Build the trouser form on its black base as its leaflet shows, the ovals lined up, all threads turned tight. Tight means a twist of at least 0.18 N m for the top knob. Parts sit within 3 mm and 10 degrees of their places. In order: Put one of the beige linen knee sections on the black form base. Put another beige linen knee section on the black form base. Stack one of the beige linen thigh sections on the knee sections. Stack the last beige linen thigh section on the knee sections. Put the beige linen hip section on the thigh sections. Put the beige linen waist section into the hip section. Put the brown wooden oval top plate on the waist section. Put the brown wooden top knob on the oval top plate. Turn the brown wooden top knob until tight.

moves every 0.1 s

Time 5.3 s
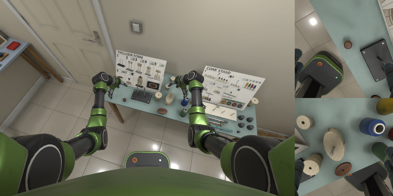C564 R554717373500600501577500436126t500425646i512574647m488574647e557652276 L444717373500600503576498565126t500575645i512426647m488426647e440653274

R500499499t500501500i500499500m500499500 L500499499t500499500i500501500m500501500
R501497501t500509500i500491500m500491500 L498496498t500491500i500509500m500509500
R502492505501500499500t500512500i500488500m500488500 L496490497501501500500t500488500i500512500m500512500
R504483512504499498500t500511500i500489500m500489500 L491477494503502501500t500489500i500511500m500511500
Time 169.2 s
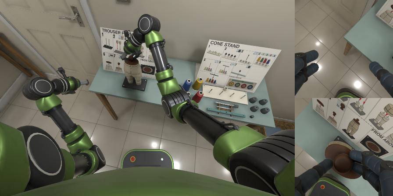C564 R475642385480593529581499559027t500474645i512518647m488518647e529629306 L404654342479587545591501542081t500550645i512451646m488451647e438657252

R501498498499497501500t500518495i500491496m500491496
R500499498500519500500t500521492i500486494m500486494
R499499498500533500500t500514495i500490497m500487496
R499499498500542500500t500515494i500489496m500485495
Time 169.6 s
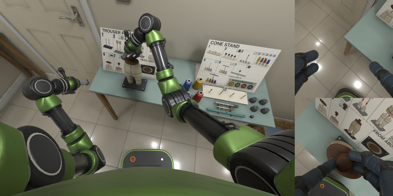C564 R475642385482593530585499553019t500481644i512515645m488519646e529630305 L404654342479587545591501542081t500550645i512451646m488451647e438657252

R499499498500547501500t500517493i500487495m500483494
R499499499501550501500
R501499499500498500500
Rm500484494
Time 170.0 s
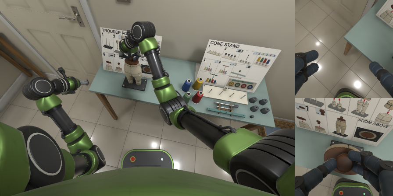C564 R475642385496594535599499513018t500481644i512515645m488518646e527633300 L404654342479587545591500542081t500550645i512451646m488451647e438657252

hold
hold
hold
R501498499501503501500
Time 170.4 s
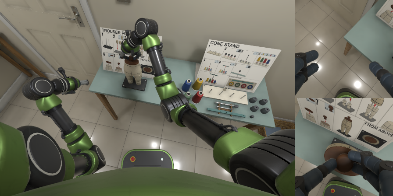C564 R475642384490594533595499531018t500481644i512515645m488518646e528632302 L404654342479587545591501542081t500550645i512451646m488451647e438657252

R501498499501508501500t500521491i500484493m500481492
R501497499501514501500t500522490i500483493m500480492
R500497498501518501500
R500498498501518501500
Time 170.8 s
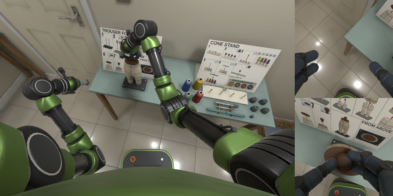C564 R475642385493594535598500520018t500482643i512514645m488518646e527633301 L404654342479587545591501542081t500550645i512451646m488451647e438657252

R500498498501515501500
R500498499500510501500
hold
hold
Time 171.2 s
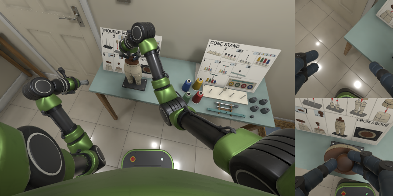C564 R475642385497594535600500507018t500482643i512514645m488518646e527634299 L404653342479587545591501542081t500550645i512451646m488451647e438657252

hold
R501498499501501500500
hold
Rm500478491
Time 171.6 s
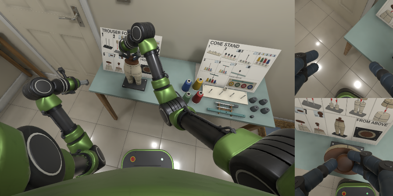C564 R475642385498593536600500506018t500482643i512514645m488518646e526634299 L404654342479587545591501542081t500550645i512451646m488451647e438657252

hold
R501499498500505500500
R500499499500511500500
R500499499500519500500
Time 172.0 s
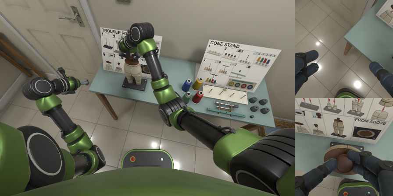C564 R475642385500593536600500500017t500482643i512513645m488519646e526634299 L404654342479587545591501542081t500550645i512451646m488451647e438657252

R500499499500524500500
R500499499501525500500
R500499498501521501500
R500499498501514501500
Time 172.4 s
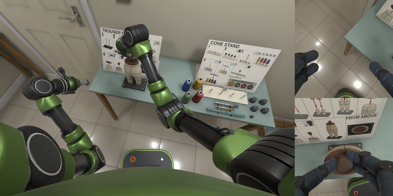C564 R475642385509593535597500476017t500483643i512512645m488519646e524635297 L404654342479587545591501542081t500550645i512451646m488451647e438657252

hold
Rt500520492i500486493m500476490
hold
Ri500489494m500475489
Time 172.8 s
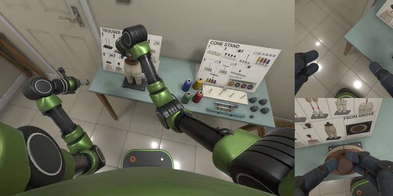C564 R475642385510593535596500472016t500483643i512510644m488519646e523635297 L404654342479587545591501542081t500550645i512451646m488451647e438657252

hold
R501499499500501500500
R501499499500505500500
R501499499500511500500
R500499499500518500500i500492497
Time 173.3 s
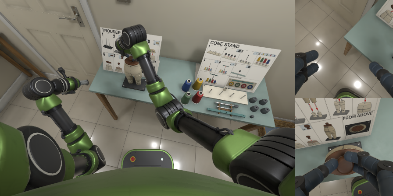C564 R475642385512593534594500467015t500483643i512509642m488519646e522635296 L404654342479587545591501542081t500550645i512451646m488451647e438657252

R500499499500524500500
R499499499500524500500t500521491m500474488
R499499499500521500500
hold
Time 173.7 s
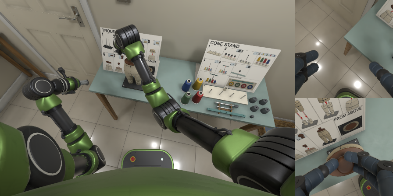C564 R475641385520593530584499446014t500483643i512509643m488519646e519633296 L404654342479587545591501542081t500550645i512451646m488451647e438657252

R501499499501507501500
R501499499501503501500
hold
hold
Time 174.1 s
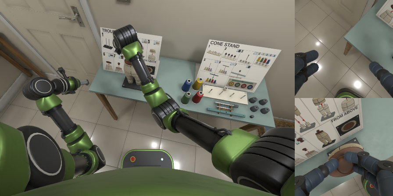C564 R475641385521593529580500440014t500483643i512509643m488519646e518633296 L404654342479587545591501542081t500550645i512451646m488451647e438657252

hold
R501501499t500511496i500496499m500486495
R501502499500498500500t500499500i500500501m500499500
R501502498500486500500t500499500i500502500m500501500
R502502498500470500500t500498500i500503500m500502500
R503502498499451500500t500497500i500505500m500504500
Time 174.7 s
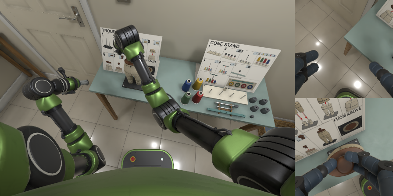C564 R475642385518593532587500451019t500480644i512510643m488521647e520634296 L404654342479587545591500542081t500550645i512451646m488451647e438657252

R505502498499435500500
R505500499500425501500t500498500i500503501
R504498500500422502500t500497502i500508504m500495500
R504497500500429503500t500497501
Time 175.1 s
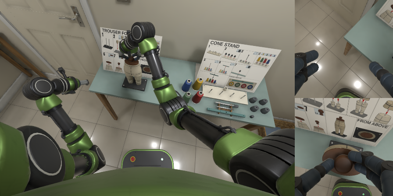C564 R475643385494594535598498522027t500476644i512516644m488524647e527633301 L404654342479587545591501542081t500550645i512451646m488451647e438657252

R503497500500441502500t500506499i500499501m500493498
R502497499500460502500t500516495i500488497m500489496
Rt500502500i500497500m500500501
Rt500498501i500502501m500501500
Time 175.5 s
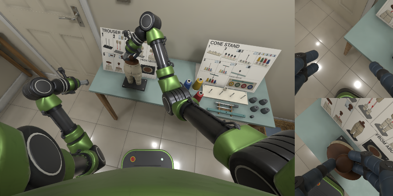C564 R475642385476593527574500568021t500480644i512515646m488519646e529627308 L404654342479587545591501542081t500550645i512451646m488451647e438657252

Rt500506499i500496499m500494499
Rt500515495i500489496m500487496
Rt500519492i500485494m500483494
R501499499499501500500
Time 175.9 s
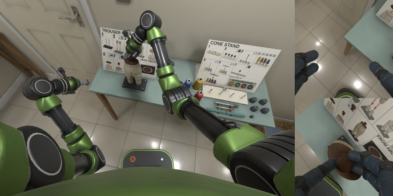C564 R475642385475593526572500570019t500481644i512514646m488518646e529626309 L404654342479587545591501542081t500550645i512451646m488451647e438657252

R501499499500507500500t500519492i500486494m500483493
R501499499500515500500
R500499498500526500500i500486495
R500499498500535500500
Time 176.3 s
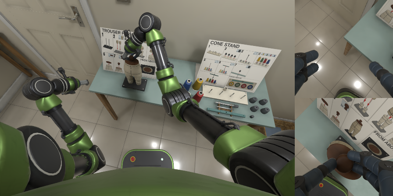C564 R475642385480594529583500556018t500481644i512514646m488519646e529628307 L404654342479587545591501542081t500550645i512451646m488451647e438657252

R499499498500543501500
R502499499500491500500
hold
hold
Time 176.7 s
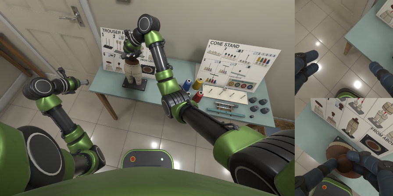C564 R475642385482594530584499554018t500482644i512513646m488519646e529629306 L404654342479587545591500542081t500550645i512451646m488451647e438657252

hold
hold
hold
R501499498501503501500t500520491i500485493m500479492
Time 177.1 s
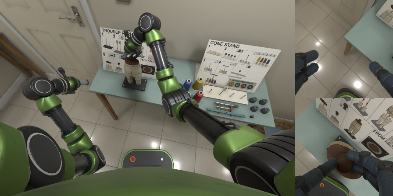C564 R475642385480594529582500558018t500482644i512513646m488519646e529628307 L404654342479587545591500542081t500550645i512451646m488451647e438657252

R501498499501507501500t500522490i500483492m500478491
R501498498501513501500t500523490m500477491
R500498498500518501500
R500499498500518501500
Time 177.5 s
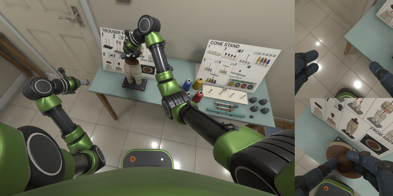C564 R475642384484593532589500546017t500482644i512512646m488519646e529630305 L404654342479587545591501542081t500550645i512451646m488451647e438657252

R500499498500516501500m500476490
hold
hold
hold
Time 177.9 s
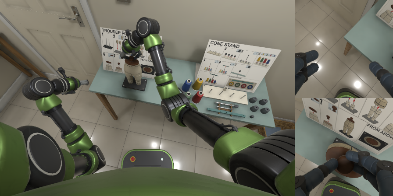C564 R475642384487593533593501536016t500483644i512511645m488519647e529632303 L404654342479587545591501542081t500550645i512451646m488451647e438657252

hold
R501499499501501500500
hold
hold
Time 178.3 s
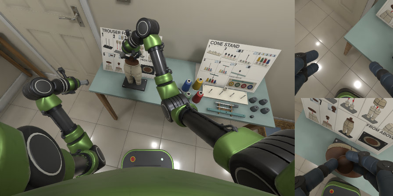C564 R475642384487593534594500535016t500483644i512511645m488519647e528632303 L404654342479587545591501542081t500550645i512451646m488451647e438657252

R501499499500505500500
R501498499500511500500
R501498499500519500500
R500498499500524500500i500486493m500475489
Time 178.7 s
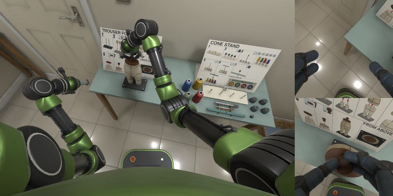C564 R475641385492593535597500523013t500483644i512506643m488520647e528633301 L404654342479587545591501542081t500550645i512451646m488451647e438657252

R500499498500524500500i500490495m500474488
R500500498500521501500t500522490i500499501m500471487
hold
R501500498
